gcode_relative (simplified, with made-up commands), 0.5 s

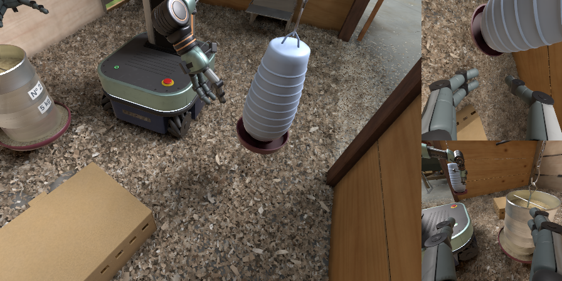R 244 -386 437, 43 88 -20, 90 -44 0, 126, tips 0 -75 146, 12 74 147, -12 74 147. L 308 370 386, 9 59 -80, 44 70 56, 46, tips 0 32 146, 12 -31 146, -12 -31 146. Camera 817 533 825, -62 -20 -76, -37 93 6

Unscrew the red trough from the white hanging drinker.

T1 G91 G1 X1.8 Y-5.1 Z9.4 A-0.5 B-2.1 C1.5 S126.1
T2 G91 G1 X-18.3 Y15.1 Z11.6 A-2.9 B25.8 C11.1 S46.9
